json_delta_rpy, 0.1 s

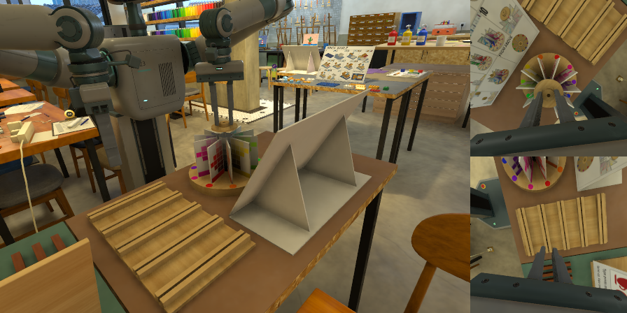R 515 -359 189, 0 0 -100, 95 -32 0, 18. L 518 -28 187, 0 0 -100, -72 -70 0, 30. Base. Camera 1090 -546 431, -65 63 -43, 71 70 -6

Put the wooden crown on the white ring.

{"left": {"position": {"x": 0.1, "y": 0.0, "z": -2.4}, "grip": 0.00}}
